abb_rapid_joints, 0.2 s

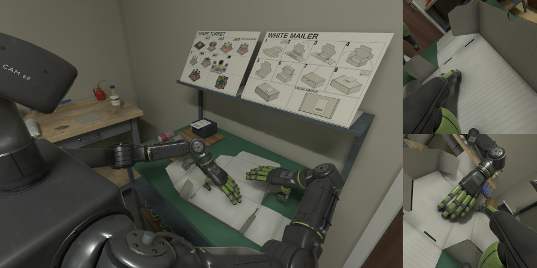R joints 52 32 -18 56 86 -93 -89, 587 -266 949, 19 24 -95, -1 97 24, 96, tips 16 18 106, 26 140 100, 4 149 106, -17 142 101, -37 122 87. L joints 61 6 -63 64 76 -69 -46, 527 -65 877, 2 5 -100, 1 100 5, 96, tips 16 -18 106, 26 -140 100, 4 -151 103, -17 -142 101, -37 -121 87. Torso joints 456. Base. Camera -4 -370 1501, 72 50 -48, 57 -82 -1
T_ROB_R: MoveAbsJ [52.0,31.6,-17.8,55.8,86.4,-93.4,-89.2], vmax, fine, tool0;
T_ROB_R: g_MoveTo 96.0;
T_ROB_R: Set_thumb [16.1,17.9,106.5];
T_ROB_R: Set_index [26.2,140.4,100.5];
T_ROB_R: Set_middle [4.4,149.4,106.1];
T_ROB_R: Set_ring [-17.3,141.6,100.9];
T_ROB_R: Set_little [-37.4,122.1,86.6];
T_ROB_L: MoveAbsJ [60.6,6.5,-63.0,63.7,76.1,-69.3,-45.9], vmax, fine, tool0;
T_ROB_L: g_MoveTo 96.0;
T_ROB_L: Set_thumb [16.4,-17.8,106.1];
T_ROB_L: Set_index [26.5,-140.2,100.4];
T_ROB_L: Set_middle [4.1,-151.2,103.4];
T_ROB_L: Set_ring [-16.8,-141.5,100.7];
T_ROB_L: Set_little [-37.5,-121.4,87.0];
Set_torso [455.7];
Set_base [0.0,0.0,0.0];

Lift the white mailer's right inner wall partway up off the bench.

T_ROB_R: MoveAbsJ [50.3,36.8,-17.0,58.1,89.3,-98.5,-87.7], vmax, fine, tool0;
T_ROB_R: g_MoveTo 95.9;
T_ROB_R: Set_thumb [16.2,18.0,106.5];
T_ROB_R: Set_index [26.5,140.3,100.5];
T_ROB_R: Set_middle [4.7,149.1,106.3];
T_ROB_R: Set_ring [-17.4,141.8,100.7];
T_ROB_R: Set_little [-37.3,122.1,86.6];
T_ROB_L: MoveAbsJ [60.0,5.5,-64.0,60.8,75.6,-69.2,-46.8], vmax, fine, tool0;
T_ROB_L: Set_thumb [16.1,-17.6,106.6];
T_ROB_L: Set_middle [1.8,-141.5,112.3];
T_ROB_L: Set_ring [-16.7,-141.2,101.5];
